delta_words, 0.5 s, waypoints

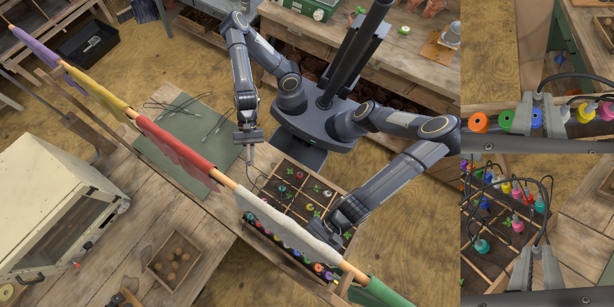R 33 779 286, 5 64 -77, -100 0 -6, 11. L 213 832 -32, -58 60 -55, -68 0 73, 11. Base. Camera 1018, -5 92 38, 100 5 0

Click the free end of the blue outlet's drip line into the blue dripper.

R right 0 close 11 L down 24 away 1 tipaway 2 tipright 2 close 11 B500500500
